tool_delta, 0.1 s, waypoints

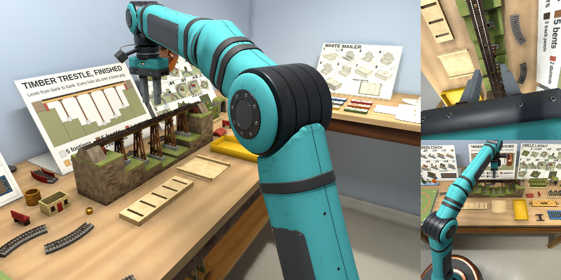R -174 239 899, 1 100 0, -85 0 53, 35. Base. Camera 445, 0 38 92, 100 1 0

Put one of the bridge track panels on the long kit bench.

R501500504500500500500 B501500500
